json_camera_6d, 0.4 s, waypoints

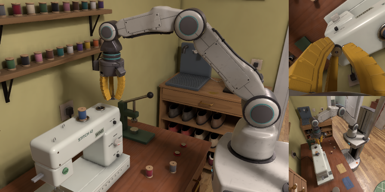R -119 6 941, -3 92 39, -73 25 -64, 19. Camera 702, 1 -92 -38
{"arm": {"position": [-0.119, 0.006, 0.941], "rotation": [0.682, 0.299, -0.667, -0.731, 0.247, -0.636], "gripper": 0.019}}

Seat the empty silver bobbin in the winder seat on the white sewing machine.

{"arm": {"position": [-0.175, -0.009, 0.949], "rotation": [0.688, 0.298, -0.662, -0.725, 0.250, -0.642], "gripper": 0.015}}
